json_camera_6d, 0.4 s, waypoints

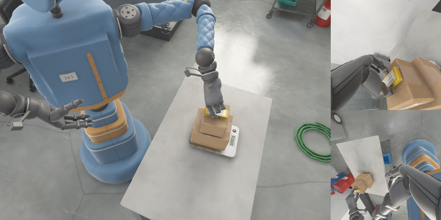R -267 12 708, 94 -25 24, -5 61 79, 96, tips 17 -13 122, 29 102 125, 6 107 125, -18 107 121. L 209 5 874, 46 62 64, 11 -75 65, 22, tips 17 -18 124, 25 -68 125, 6 -45 63, -14 -43 57. Camera 940, 0 -57 -82
{"right": {"position": [-0.267, 0.012, 0.708], "rotation": [0.345, 0.754, -0.558, -0.046, 0.608, 0.793], "gripper": 0.096, "thumb": [0.017, -0.013, 0.122], "index": [0.029, 0.102, 0.125], "middle": [0.006, 0.107, 0.125], "ring": [-0.018, 0.107, 0.121]}, "left": {"position": [0.209, 0.005, 0.874], "rotation": [-0.883, 0.223, 0.412, 0.113, -0.753, 0.649], "gripper": 0.022, "thumb": [0.017, -0.018, 0.124], "index": [0.025, -0.068, 0.125], "middle": [0.006, -0.045, 0.063], "ring": [-0.014, -0.043, 0.057]}}

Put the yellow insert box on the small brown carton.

{"right": {"position": [-0.267, 0.012, 0.708], "rotation": [0.345, 0.755, -0.558, -0.046, 0.608, 0.793], "gripper": 0.096, "thumb": [0.017, -0.013, 0.122], "index": [0.029, 0.106, 0.123], "middle": [0.006, 0.107, 0.125], "ring": [-0.018, 0.106, 0.121]}, "left": {"position": [0.209, 0.006, 0.874], "rotation": [-0.883, 0.223, 0.412, 0.112, -0.753, 0.648], "gripper": 0.024, "thumb": [0.017, -0.016, 0.124], "index": [0.026, -0.070, 0.125], "middle": [0.006, -0.045, 0.063], "ring": [-0.013, -0.043, 0.057]}}
